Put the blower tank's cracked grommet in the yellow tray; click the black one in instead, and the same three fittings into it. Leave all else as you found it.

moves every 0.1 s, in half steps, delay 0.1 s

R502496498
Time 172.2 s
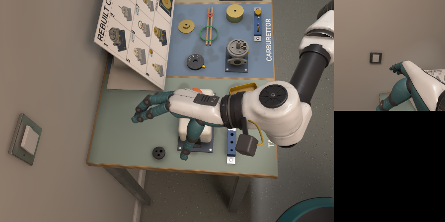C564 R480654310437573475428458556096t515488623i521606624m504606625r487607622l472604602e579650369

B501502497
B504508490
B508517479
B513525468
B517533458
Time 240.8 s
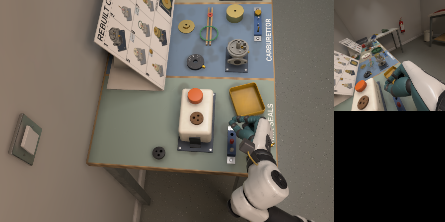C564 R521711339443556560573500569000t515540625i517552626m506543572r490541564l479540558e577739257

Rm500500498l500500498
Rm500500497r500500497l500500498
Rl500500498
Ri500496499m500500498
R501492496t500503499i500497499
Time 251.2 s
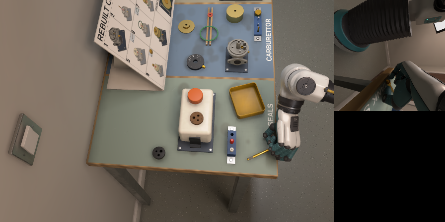C564 R546743329444580479535500406011t517529607i517566608m506543575r490540566l478539560e629701320

hold
Rt500505500i500495500
hold
Ri501495500
Ri501495500
Rt500501500i501495500
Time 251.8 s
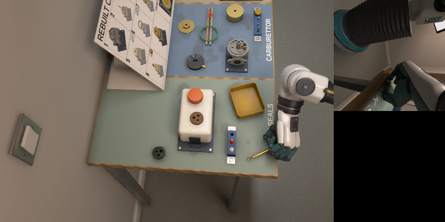C564 R546743328444580479535500406004t517533607i518562608m506543575r490540566l478539560e629701320

Rt500501500i500495500
R502500500t500502500i500495500
Rt500499499i500499499
Rt501501498i501497498m500500498r500500499l501500499
Rt501502498i501496498m500500497r500500497l501500497
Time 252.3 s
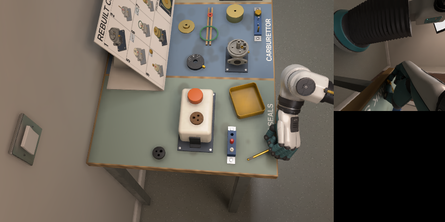C564 R546743328444580479535500406002t517534606i518558608m506543574r490540566l479539560e629701320

Rm500500497
Rt500503499m500500497r500500497l501500497
R502498498m500500497r500500497
R502496498m500500497r500500497l500500498
R502494498i500496499m500500497r500500497l500500498
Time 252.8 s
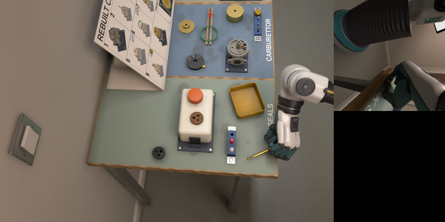C564 R546743328444580479535500406001t518535606i519557607m506544569r490540562l479539556e629701320

R501486496m500500497l500501498
R501478496t500502500i500497499r500501498
R501472496r500502499
R502472498m500500501r500502500l500500501
R502480498r500501501
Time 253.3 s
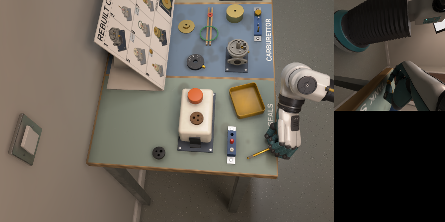C564 R546738328444580479535500406001t517534606i518557608m506544566r490541559l479540554e630699321

hold
hold
hold
R498490498500506498500
R494480499497514494500
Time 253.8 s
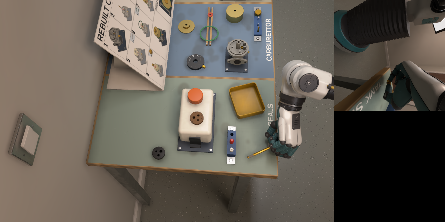C564 R546737328444581480533499406001t517534606i518557608m506544567r490542560l478540554e630698321

R486470500495522491500
R482462503492530487500
R476458503490536485500
R475456506490540483500
R472458504488542484500
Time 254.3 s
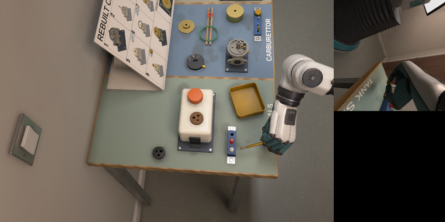C564 R541729330450586488506490401001t517534606i518557608m506544567r490542560l478540554e628696322

R472460504488544484500
R473464506488544484500
R473466506488546484500
R472472504488544484500
R473474506490544485500
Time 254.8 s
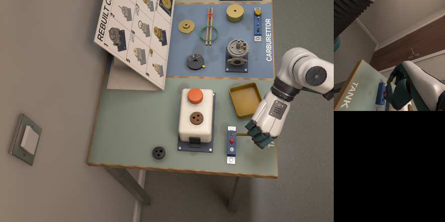C564 R533721332461592496464481409001t517534606i518557608m506544567r490542560l478540554e626696322

R473478506488544486500
R473478506488546488500
R473480506488546488500
R475482506488546488500
R476484503488544490500
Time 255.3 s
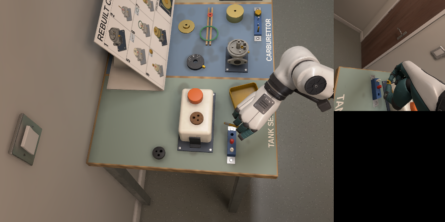C564 R526716335472596499428479434001t517534606i518557608m506544567r490542560l478540554e623698321

R477484505489544492500
R477484505489546494500
R479486505489546494500
R480490505487546496500
R480490505487546496500
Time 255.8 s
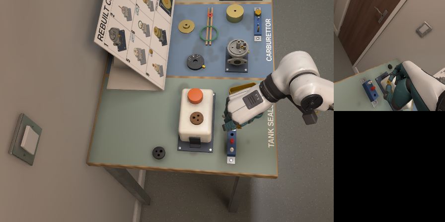C564 R520714337478598498407479470001t517534606i518557608m506544567r490542560l478540554e621701320

R482492505488546498500
R484492502488546500500
R486494504488546502500
R486494504486546502500
R488494504486544504500
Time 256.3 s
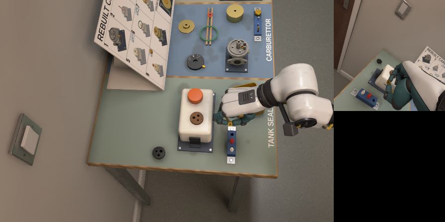C564 R516713339477597495403478514001t517534606i518557608m506544567r490542560l478540554e618707317

R492496501487544506500
R494498501487546508500
R496498503487546508500
R496498501487546510500
R498500500488546512500
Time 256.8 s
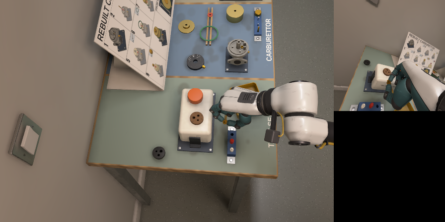C564 R513713340468595494419476554001t517534606i518557608m506544567r490542560l478540554e616714313

R502500500488544514500
R504500499486544516500
R506500499484544516500
R508502497484544518500
R510502497486544518500
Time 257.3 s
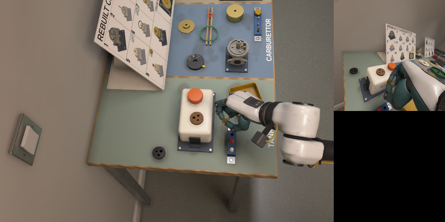C564 R514713340453588498451476584001t517534606i518557608m506544567r490542560l478540554e615722308

R510504497485544520500
R512504496485544522500
R514504496485542522500
R514504496485540522500
R513504494483540523500
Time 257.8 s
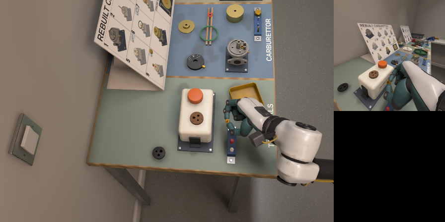C564 R516715340438578508491483598001t517534606i518557608m506544567r490542560l478540554e612731299

R513506494485540522500
R513504494487536522500
R511504494489530520500
R510502497490524516500
R508502497494518511500
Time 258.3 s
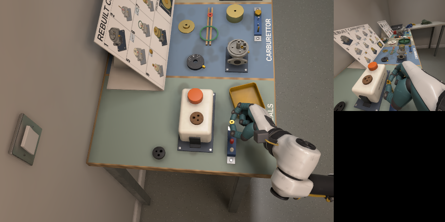C564 R519717340428567519523497597001t517534606i518557608m506544567r490542560l478540554e608737291

R506500497495512509500
R503498495
hold
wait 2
R502498498
R502502498
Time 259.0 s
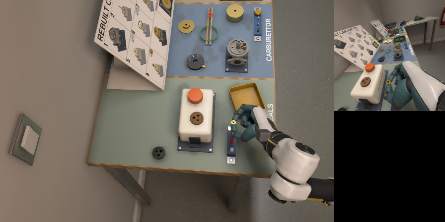C564 R519717340427564522528500596001t517534606i518557608m506544567r490542560l478540554e607738290

R504504497
R504504497
R502502498
R502502498
R501502496
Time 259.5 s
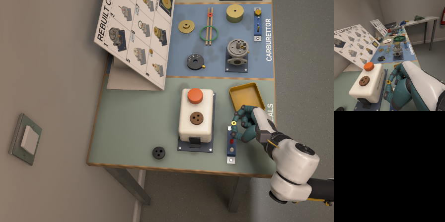C564 R519719340427565522528500596001t517534606i518557608m506544567r490542560l478540554e609739290

R502500498
R500500498
R500500498
R501500496
hold
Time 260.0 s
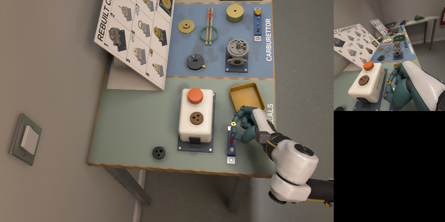C564 R519720340427564522528500596001t517534606i518557608m506544567r490542560l478540554e609739289

hold
hold
R502506500
R502516500
R502518500
R500514498
